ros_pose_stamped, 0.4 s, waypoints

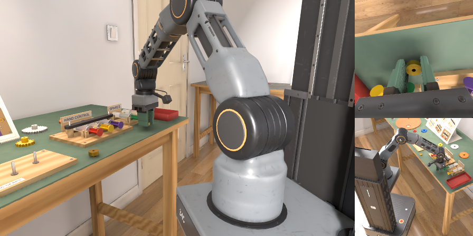R 185 -478 27, -1 0 -100, 68 74 0, 25. Base. Camera 325 390 259, -28 -93 -24, -96 28 1
pose: {position: {x: 0.1852, y: -0.4780, z: 0.0269}, orientation: {x: -0.363, y: -0.932, z: 0.001, w: 0.004}}
gripper: {position: 0.0254}
base: {forward: 0.0000, left: 0.0000, turn_left: 0.000}

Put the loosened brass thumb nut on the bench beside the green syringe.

pose: {position: {x: 0.1847, y: -0.4775, z: 0.0164}, orientation: {x: -0.377, y: -0.926, z: 0.000, w: 0.004}}
gripper: {position: 0.0163}
